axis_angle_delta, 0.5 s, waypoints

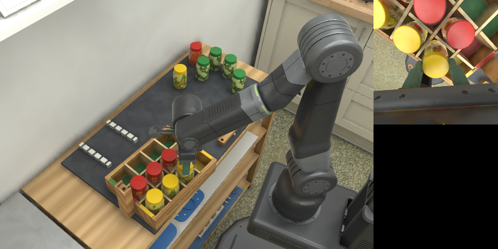R 399 103 134, 0 0 -100, 48 -88 0, 47. Base. Camera 158 679 1056, 25 -59 -77, -91 -42 3

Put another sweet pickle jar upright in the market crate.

position: 0.0 0.0 -2.0; rotation: 0.94 -0.34 -0.06 0.1; gripper: 5.9
base: 0.0 0.0 0.0
